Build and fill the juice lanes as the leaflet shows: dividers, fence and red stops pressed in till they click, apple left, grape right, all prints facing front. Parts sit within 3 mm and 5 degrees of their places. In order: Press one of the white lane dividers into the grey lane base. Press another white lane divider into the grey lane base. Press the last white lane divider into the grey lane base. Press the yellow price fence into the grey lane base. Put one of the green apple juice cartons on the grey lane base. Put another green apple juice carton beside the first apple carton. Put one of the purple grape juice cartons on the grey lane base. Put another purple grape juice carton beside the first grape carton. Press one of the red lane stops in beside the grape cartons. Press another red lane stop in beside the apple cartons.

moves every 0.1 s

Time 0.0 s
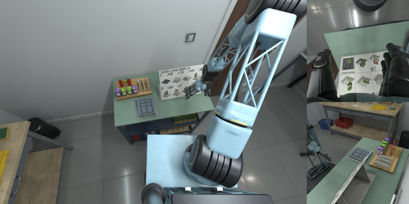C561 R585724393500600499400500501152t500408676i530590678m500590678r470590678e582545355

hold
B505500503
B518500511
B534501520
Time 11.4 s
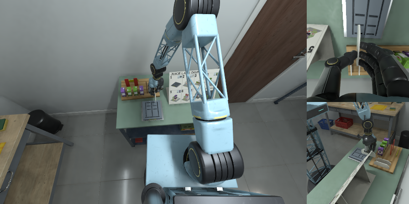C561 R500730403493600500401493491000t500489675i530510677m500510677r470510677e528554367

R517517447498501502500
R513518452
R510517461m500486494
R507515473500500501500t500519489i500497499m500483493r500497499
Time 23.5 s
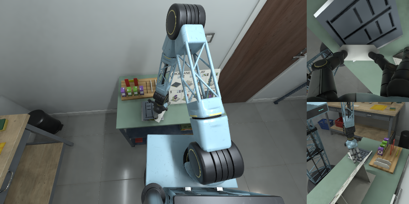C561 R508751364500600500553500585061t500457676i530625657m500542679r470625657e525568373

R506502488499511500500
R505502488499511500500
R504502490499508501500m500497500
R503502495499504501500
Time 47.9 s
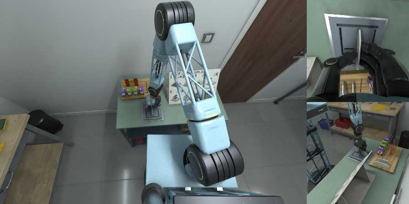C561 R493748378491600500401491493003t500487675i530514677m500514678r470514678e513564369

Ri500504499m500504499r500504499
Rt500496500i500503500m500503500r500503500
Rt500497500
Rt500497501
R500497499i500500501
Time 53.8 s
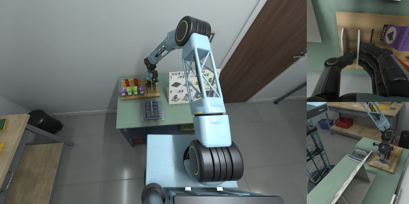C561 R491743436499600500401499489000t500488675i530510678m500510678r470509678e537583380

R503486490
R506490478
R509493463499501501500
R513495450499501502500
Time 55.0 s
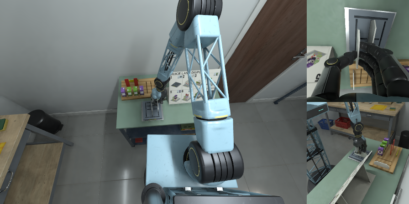C561 R505737383492600499401492492000t500489675i530510678m500510678r470510678e531555368

R505506482
R502504492
R501502498
hold
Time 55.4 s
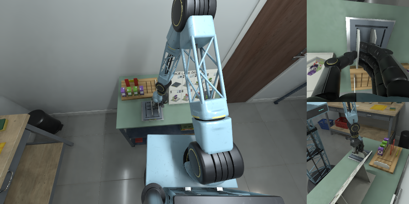C561 R506739379492600499401492493000t500489675i530510678m500510678r470510678e527556367

hold
hold
hold
R500506499
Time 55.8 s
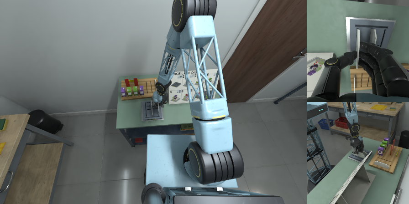C561 R506739379492600499401492493000t500489675i530510678m500510678r470510678e527556367

R499512499
R499513499
R500508500
R501505499
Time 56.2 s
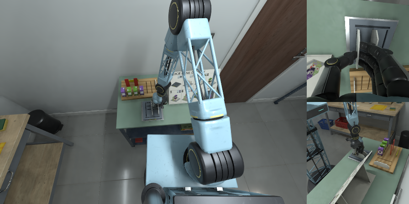C561 R506743378492600499401492493000t500489675i530510678m500510678r470510678e525560369

R500505499
R499506500
R500507500
R501507500i500485493
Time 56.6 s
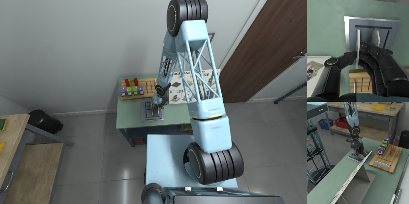C561 R506745378492600499401492493000t500489675i530510678m500510678r470510678e523562370

R501507500
R500509500
R500510500
R500510500
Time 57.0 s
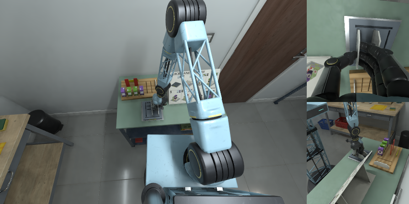C561 R506747379492600499401492493000t500489675i530510677m500510677r470510677e522563371

hold
R500510500
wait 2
R500508500t500513494i500493497m500493497r500492497
R500506500t500499500i500499500m500499500r500499500
R500505500i500501500m500501500r500501500
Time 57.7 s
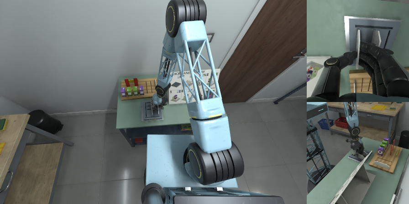C561 R506746379492600499401492493000t500488675i530511678m500511677r470510678e522562370

R500504500
R500502500t500500499i500501500m500501500r500501500
Rt500499500i500501500m500501500r500501500
R500499500t500496500i500505500m500505500r500505500
Rt500494501i500505500m500505500r500506500
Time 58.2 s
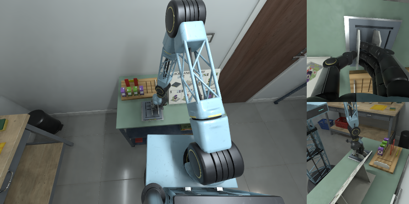C561 R506747378492600499401492493004t500486675i530513678m500513678r470513678e522563370

Rt500493501r500505500
Rt500496500
Rt500498500
R501496500i500501500
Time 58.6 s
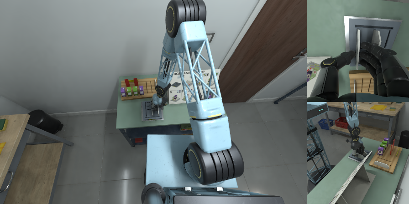C561 R506747378492600499401492493013t500480675i530517678m500517678r470517678e523563370

R501488500m500501500
R500483502
R500483506
R498488517500499500500
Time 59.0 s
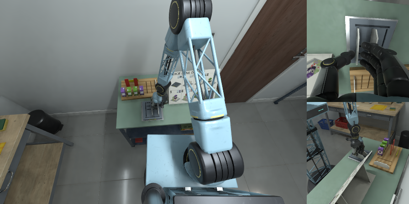C561 R506741380492600499401492493014t500480675i530518678m500518678r470518678e526558369

R497492532500499499500
R496494546500499498500
R496495555500499498500
R496494561501499498500
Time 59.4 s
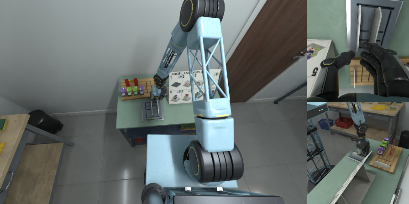C561 R504738396494600499401494491014t500480675i530518678m500518678r470518678e537560371

R496495562501499497500
R496494562501499497500e517521511
R496494560501499497500
R498495556
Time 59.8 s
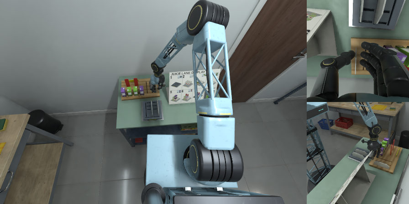C561 R503736421498600499401498489014t500480675i530518678m500518678r470518678e545569376

R498496548501499498500
R498500536
R498503523
R500505511
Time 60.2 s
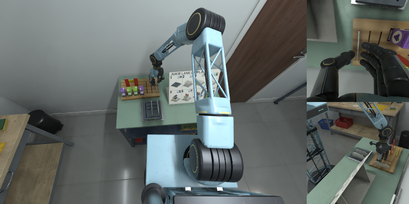C561 R502736436500600499401500488014t500480675i530518678m500518678r470518678e547577379

R500503504
hold
hold
hold
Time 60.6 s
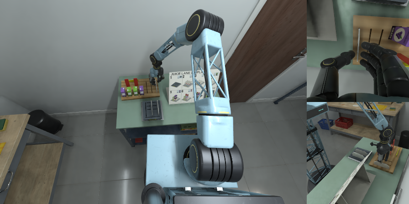C561 R502737438500600500401500488014t500480675i530518678m500518678r470518678e546578379

R499508500
R499517500
R499520500
R501516500
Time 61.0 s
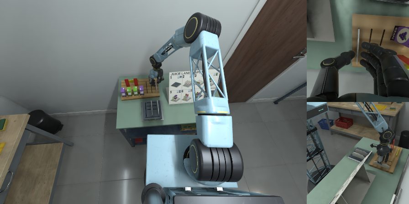C561 R502742438500600500401500488014t500480675i530518678m500518678r470518678e545582380

R501513500
R501512500
R500508500
hold
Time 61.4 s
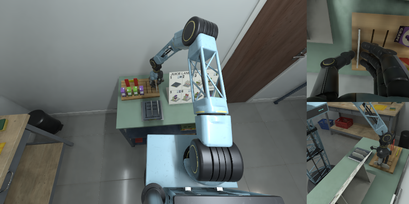C561 R502747438500600500401500488014t500480675i530518678m500518678r470518678e544585381

hold
Ri500499500m500499500r500499500
Rt500504500i500496500m500496500r500495500
hold
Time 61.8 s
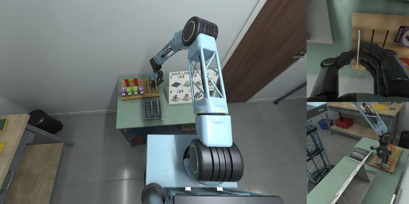C561 R502747438500600500401500488013t500480675i530517678m500517678r470517678e544585381

R500500500i500496500m500496500r500495500
Rt500504500i500495500m500496500r500495500
Rt500504500m500496500r500495500
Ri500495500m500496500r500495500
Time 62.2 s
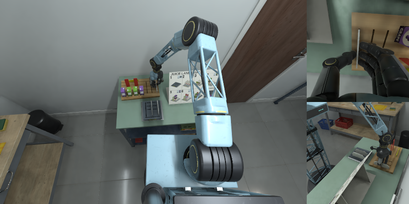C561 R502747438500600500401500488004t500485675i530511678m500512678r470511678e544585382

Rt500499500i500495500m500495500r500499500
Rt500500501i500499500m500501500
Rt500510496i500496498m500496498r500494498
Rt500521490i500492495m500492496r500489495
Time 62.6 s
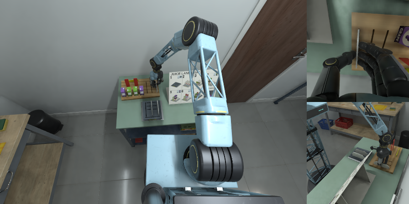C561 R502747438500600500401500488002t500485676i530510678m500510678r470510678e544585382

Rt500528485i500487493m500486494r500485493
Rt500525486
Rt500525486i500486494r500485493
hold
hold
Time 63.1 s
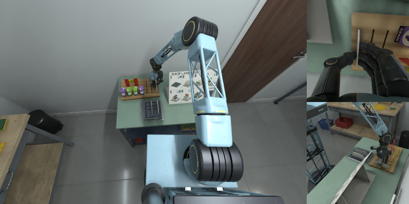C561 R502747438500600500401500488000t500488675i530509677m500509677r470509678e544585382

R501491500
R500482499
R498475495
R495475487500501500500
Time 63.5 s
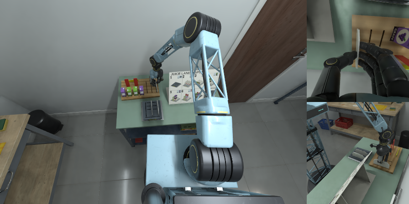C561 R501740436500600500401500488000t500488675i530509677m500509677r470509678e545580380

R489473473
R483471459500501501500
R479473447499500502500
R477480442499501503500
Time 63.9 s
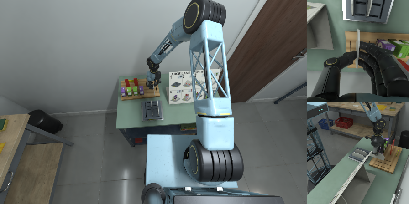C561 R495730422498600501401498490000t500488675i530509677m500509677r470509678e541565374

R477489439
R476497438498501502500
R477506437498501502500
R479513439499501503500
